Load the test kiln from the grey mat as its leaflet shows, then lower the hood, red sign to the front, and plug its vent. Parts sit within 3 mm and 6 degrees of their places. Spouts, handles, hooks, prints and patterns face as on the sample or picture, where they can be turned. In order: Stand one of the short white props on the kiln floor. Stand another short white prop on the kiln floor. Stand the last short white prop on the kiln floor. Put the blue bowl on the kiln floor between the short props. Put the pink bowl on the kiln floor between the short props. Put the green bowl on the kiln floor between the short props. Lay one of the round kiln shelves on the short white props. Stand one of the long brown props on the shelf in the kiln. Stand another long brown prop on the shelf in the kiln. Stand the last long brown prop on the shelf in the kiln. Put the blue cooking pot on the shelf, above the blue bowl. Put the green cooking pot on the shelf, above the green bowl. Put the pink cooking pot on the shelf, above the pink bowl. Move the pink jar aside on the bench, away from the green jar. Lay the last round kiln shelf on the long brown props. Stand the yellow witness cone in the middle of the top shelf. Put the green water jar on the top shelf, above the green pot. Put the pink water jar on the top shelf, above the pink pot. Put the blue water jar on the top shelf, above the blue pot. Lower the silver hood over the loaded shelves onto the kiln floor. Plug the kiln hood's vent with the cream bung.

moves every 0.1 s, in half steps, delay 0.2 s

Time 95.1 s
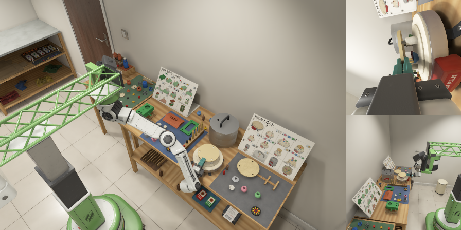C545 R542850493553500585501600500008e481785485

R500504500
hold
hold
R498500500500500500510
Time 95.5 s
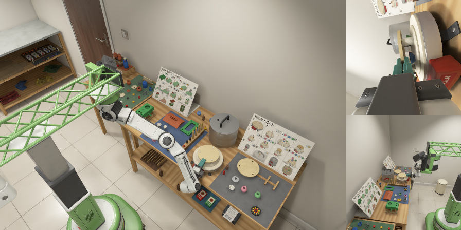C545 R542852493553500585501600500008e480786485

hold
hold
hold
hold
hold
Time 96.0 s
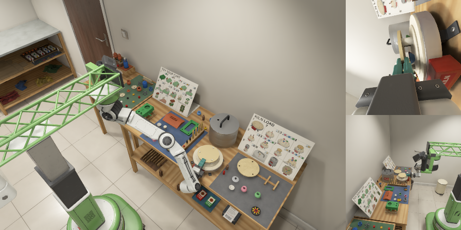C545 R542852493553500585500600500013e480786485

hold
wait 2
R490496484
R484492470500500500515
R494476472494498496500
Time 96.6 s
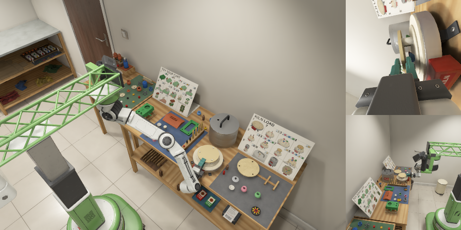C545 R541852492553500585501600500018e480786484

R512460484486496492500
R528448490478492488500
R538446490472488484500
R544442498468486482500e524444512
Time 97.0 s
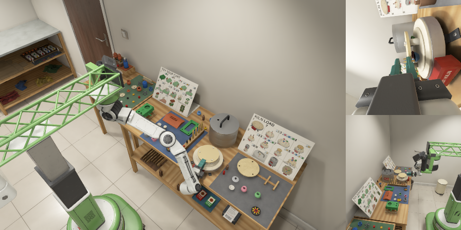C545 R544843487550507586508599488028e483779485

R544440508468484484500
R542440518470484484500
R540442526470484484500
R538442536470482484500
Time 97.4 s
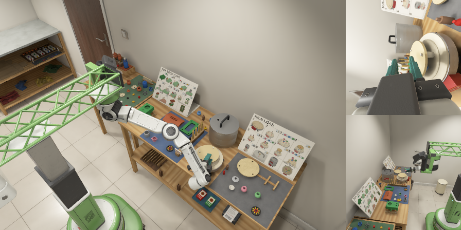C545 R552832488542520588521593469033e489768489

R534444546470480484500
R531448562470480484500
R527452574472480486500
R519460586472478486500e509460584
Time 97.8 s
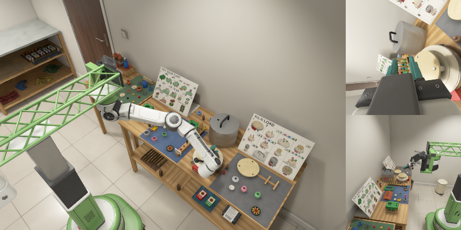C545 R560819500532537587539579452033e493758502

R513466596474476488500e503460586
R503474606476476490500
R495484608478478490500
R485494610480478492500
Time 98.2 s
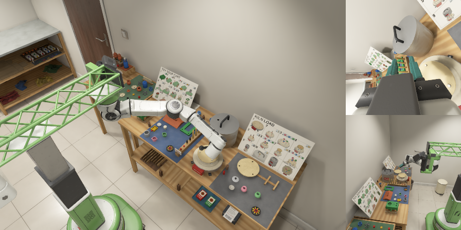C545 R563812519522550584553566447033e494750521

R479498608482478494500
R471504608484478494500e471490594
R463510606486480494500e467490590
R455514602486480496500
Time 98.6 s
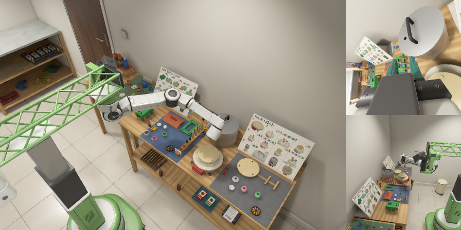C545 R559812542512560579565555448033e489747542

R449518598486480498500
R445520595486480496500
R439526591486480496500e445506581
R433526587486478498500e441508575
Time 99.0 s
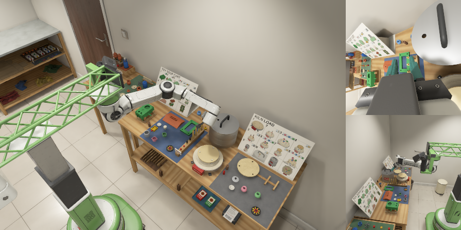C545 R548816564503568573574548453033e480748562

R429526583486480498500e441510569
R425530577486480498500e431512571
R419532573486480498500e427516567
R415530567486478498500e425514561
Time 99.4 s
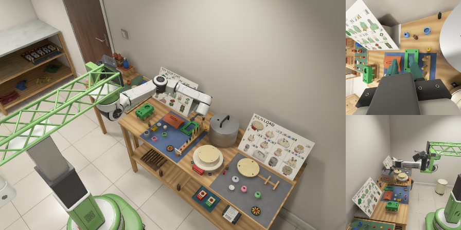C545 R533822582493576565581542460033e466750578

R413532561484478496500e421514557
R407534555484478496500e413516555
R404534551484480496500
R402534543484478496500
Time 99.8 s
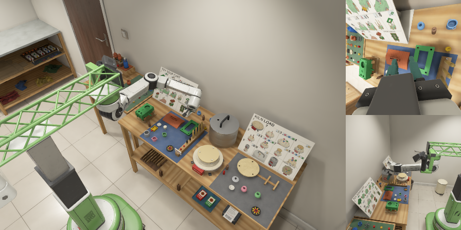C545 R514829596486583554588535469033e449753591

R400532537484476496500e404520537
R398532529484476494500e400520531
R396532521482476492500e388520527
R392532513482476492500e384524519
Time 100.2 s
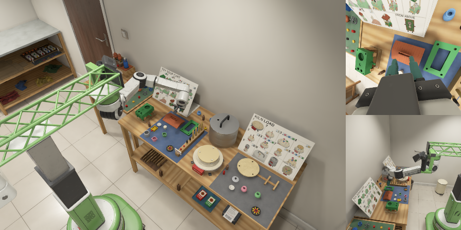C545 R493836605481589541594529481033e427758600

R392528507482474490500e380524511
R394526497480472488500e378528501
R398524489480470486500e376528491
R400520481482470486500e374522483
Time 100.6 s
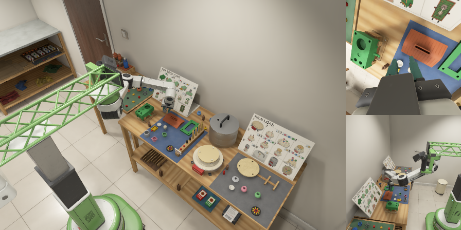C545 R469843606482595525598519496033e401764602

R404516475482472484500
R416510469482472482500
R428506467484470482500
R444508473488474484500
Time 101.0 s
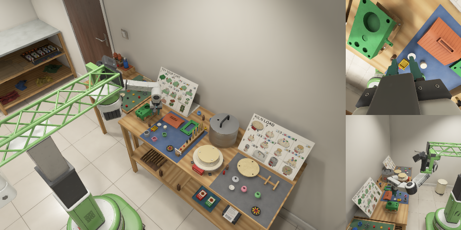C545 R449847601491599508598508516033e374769597

R460514480490480486500
R476526486e464516476
R486538494498496498500e490516488
R494542498e502516494
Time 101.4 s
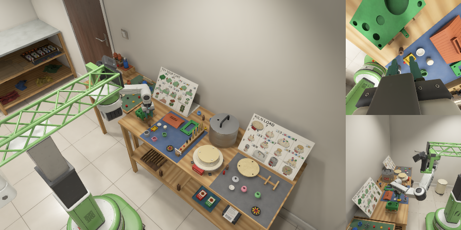C545 R439851597500600501595499530033e359774589

R498536500e504518494
R500522500
hold
hold
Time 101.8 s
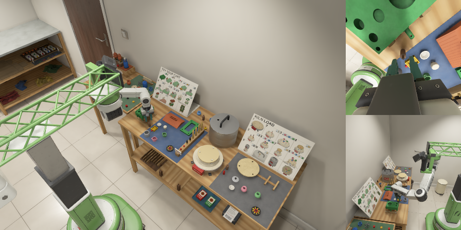C545 R439858597500600500595500531033e359778587

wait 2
R500512498
R498524498
R498532498
R498534498
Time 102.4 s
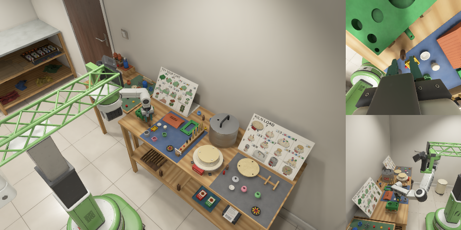C545 R439859597500600500595500531033e359779587

R500536500
R500534500
R500532500
R500526500
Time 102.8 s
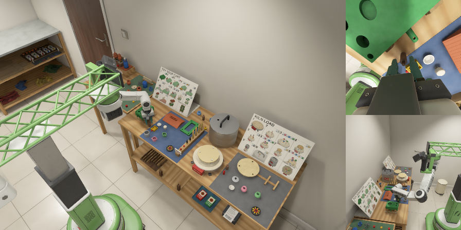C545 R439867596500600500595500531033e361783585

R500516500
hold
hold
R500498500500500502480
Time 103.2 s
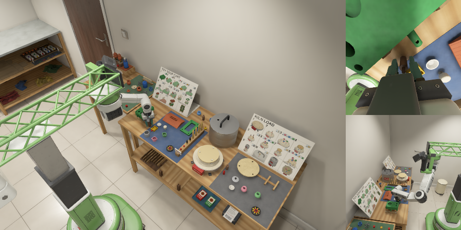C545 R439872596500600500595500531033e361786584

hold
hold
hold
hold
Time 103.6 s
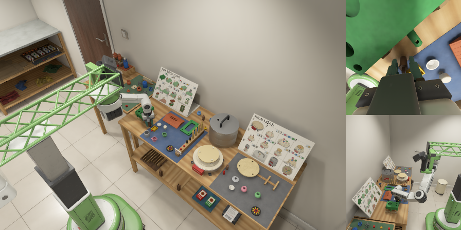C545 R439872596499600500595501531024e362785585

hold
R500500498500500498492
hold
hold
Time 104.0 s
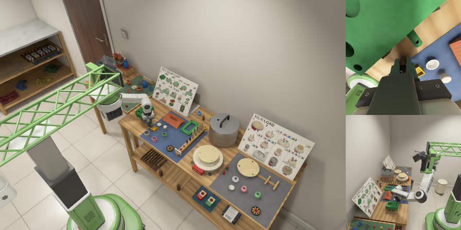C545 R439872596500600500595500531019e361786584

R500500500
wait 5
R502502502
hold
R500502500
hold
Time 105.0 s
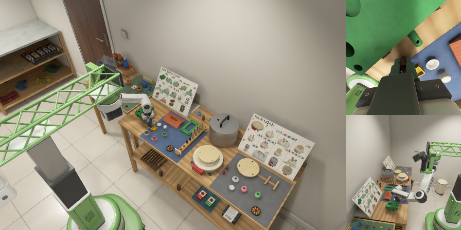C545 R439872597500600500595500531019e361786584

R500492500500502500500e502488508
R500472500500504502500
R508454494500514500500
R520442486498526500500
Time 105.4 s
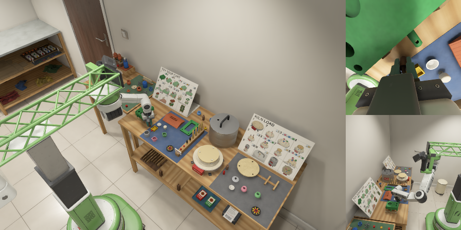C545 R439869597500600500596500529019e361783586

R542442474498532500500
R564450461500534500500
R580462451500532500500e574486537
R587472447500530500500e588492535
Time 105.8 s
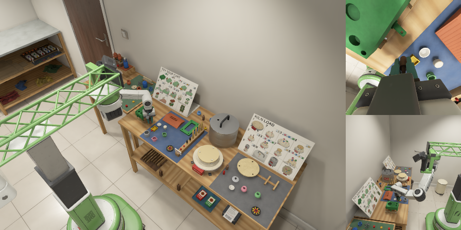C545 R445859593500600500599500511019e367778591

R589476445500528500500e594500527
R591480443500530500500e598502521
R591482443500530500500e604500517
R591484443500532500500e604500511
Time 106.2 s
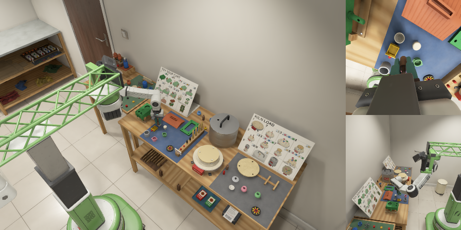C545 R464853581500600500599500488019e388777597

R589482443500532498500e604498503
R587482439500532498500e604496497
R585482437500532500500e604494491
R583480435500532500500e604492485
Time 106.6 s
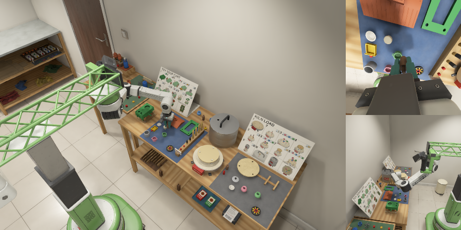C545 R486849566500600500593500462019e411777598

R583480435500532498500e602490479
R581482431500532498500e598492473
R579482429500532500500e598490465
R577482427500532500500e596488459
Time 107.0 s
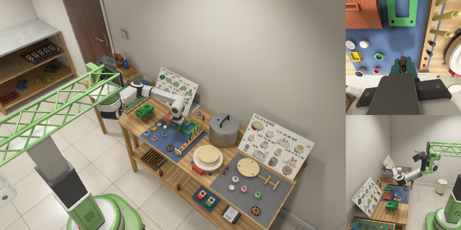C545 R501845554500600500582500443019e433775593

R575482425500532500500e590488455
R573480423500532498500e586488451
R571480423498530498500e583486447
R569480421498530500500e579486441
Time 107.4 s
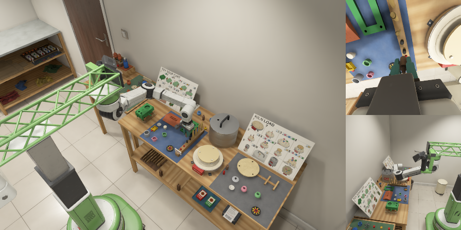C545 R518841537499600500566501425019e454772583

R567482419500532500500e577488433
R565482415500532498500e575482429
R565482417500530498500
R565482419500528498500
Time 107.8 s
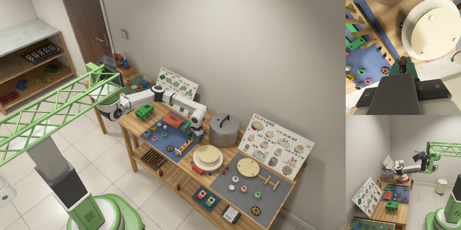C545 R534837517499600500544500410019e471769569

R565486417500528498500
R565490417500528500500
R555498427500530500500
R541512446500530498500e531494430
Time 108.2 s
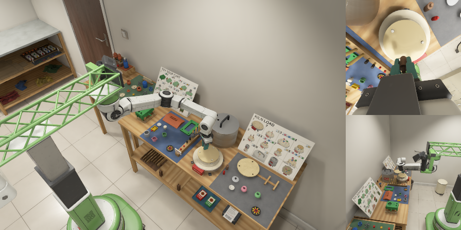C545 R547834501499600500527500404019e484766549

R526522470500524498500
R512528486500516498500
R502524496500508498500
hold
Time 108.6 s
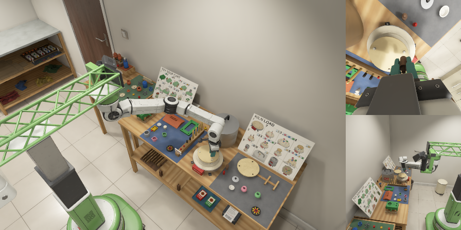C545 R554837491499600500507500400019e488767538

hold
hold
hold
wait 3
R500512502
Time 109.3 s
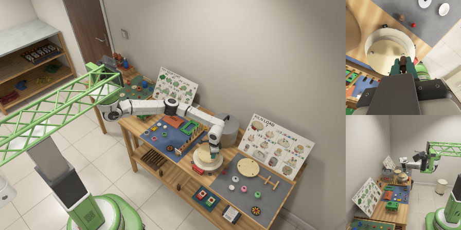C545 R554839491500600500505500400019e488767538

R500526502
R500528500
R500522500
R498518500
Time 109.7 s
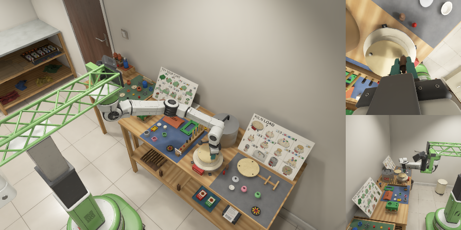C545 R555844491500600500505500400019e487770537

R498516500
R500508500
hold
hold
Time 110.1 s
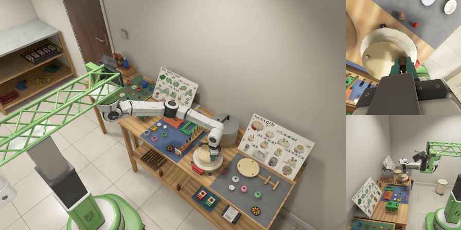C545 R554847491500600500505500400019e487771536

hold
hold
R500500500500500500510
hold
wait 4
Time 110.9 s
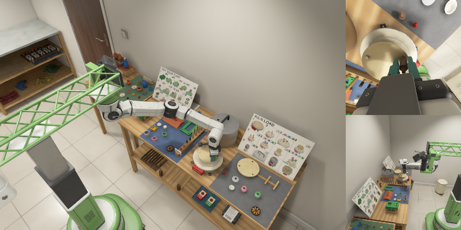C545 R554847491500600500505500400029e487771536

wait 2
R500480500
R500458500
R500436500e506464516
R500426500e506460516
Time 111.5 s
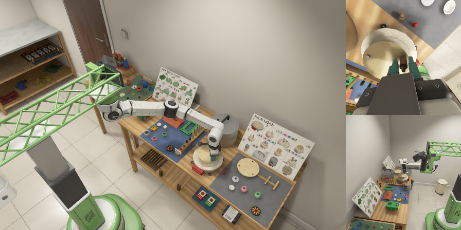C545 R555843491500600500505500400029e487770537

R500432500e506462512
R500452500
R498476500
hold
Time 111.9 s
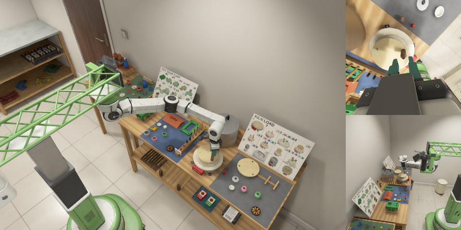C545 R555829491500600500505500400029e488762540

hold
hold
B501499500
B506495500
B512490500
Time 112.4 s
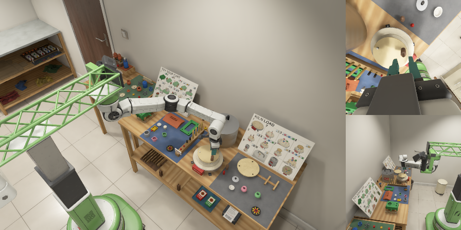C545 R555828492500600500505500400029e488762540

B517485499
B522481499
B527478499
B530474499
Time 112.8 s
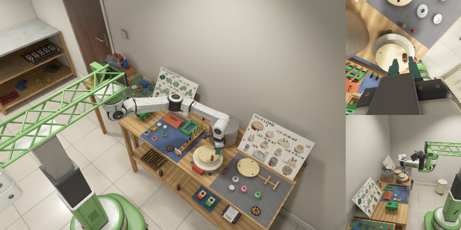C545 R566829493500600500505500400029e498762541

B533472499
B535471499
B535470499
B534470499
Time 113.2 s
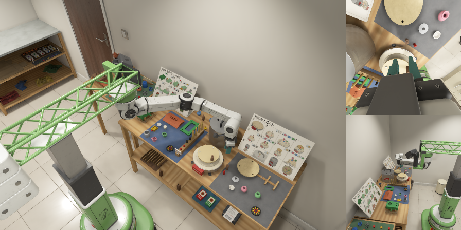C545 R583829495500600500505500400029e517762544

R500498498 B533471498
B531474498
B527477499
B522481500
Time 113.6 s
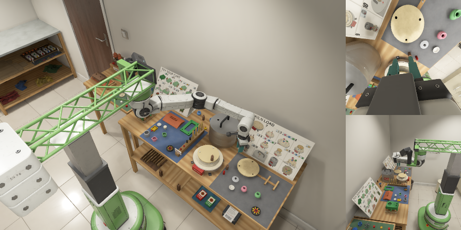C545 R605829496500600500504500400029e537761545

B518485500
B512490499
B506495499
hold
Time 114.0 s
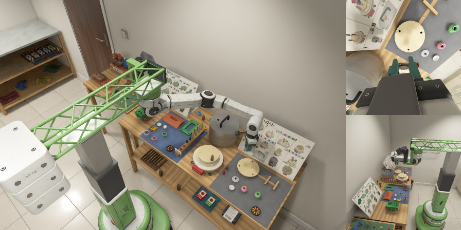C545 R614829497500600500504500400029e548761547

hold
hold
R500496500
R498480504500498500500
R496460512500494500504
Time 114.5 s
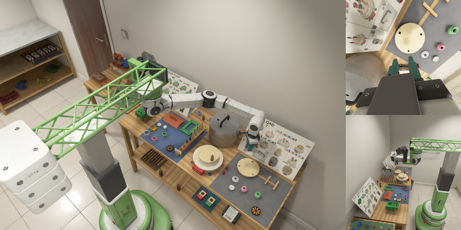C545 R614828497500600500504500400029e548761547

R488450538500492500500
R481452566500490500500
R473466588500490500500
R469482598500490500500e459492582
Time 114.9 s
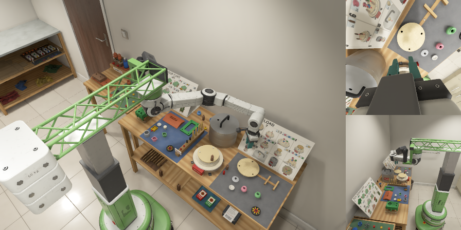C545 R612820503500600500508500400029e546758555

R469492604500492502500e453494580
R469496604500492502500e451498574
R467498604500492500500e445498573
R465498604500490500500
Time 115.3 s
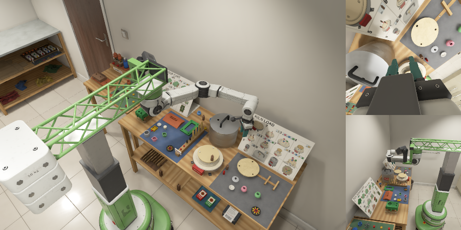C545 R606817524500600500515500401033e536757572

R461498602500490500500
R457498600500490502500
R453496600500490502500e435496557
R449498596502492500500e431494555
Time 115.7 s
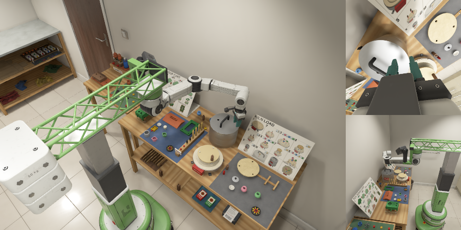C545 R597816549500600500523499403033e523757587

R445498593502492500500e430496551
R443496591500490500500e426498547
R439496589500490500500e424500543
R435498587500492502500e426500537
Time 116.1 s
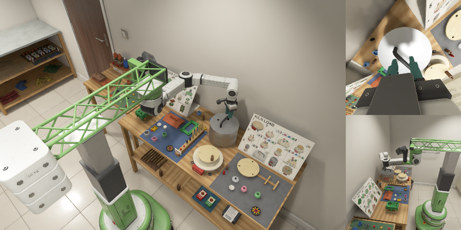C545 R587816567500600500529500404033e508756598

R433498585500490502500e424500533
R431498583500490500500e418496531
R427500581500490500500
R429506579500490500500
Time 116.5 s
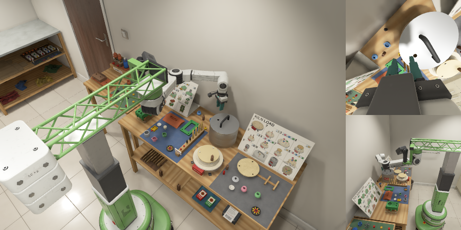C545 R573815587500600500536500407033e490756606

R433524575500490500500
R439544569500490502500e436520507
R451570556500488502500e452528502
R468590538500488500500
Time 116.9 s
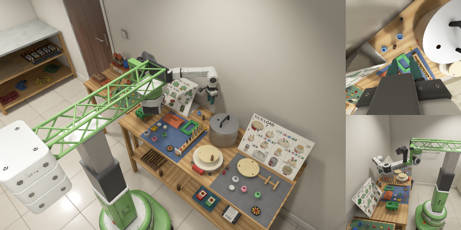C545 R558819604501600500543500410033e474759610

R484602518502488500500
R494604508502490500500
R500600502500492500500e508550484
R500588500500494500500e510544484
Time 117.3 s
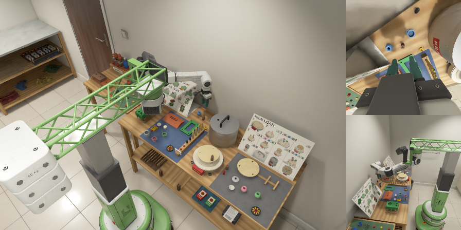C545 R552839611500600500551500414033e471771607

R500566498502496500500e508532488
R498544498
R500520500
R500506500
